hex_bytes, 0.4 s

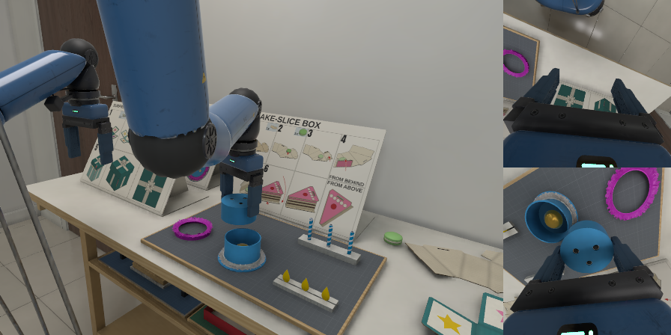R -14 309 694, 0 100 1, -68 0 73, 82. L -376 226 754, 0 100 0, -92 0 40, 94. Base. Camera 413, 1 30 95, 100 -4 0

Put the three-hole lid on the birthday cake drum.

9E05597E480880361A271800800800800800800000800800800
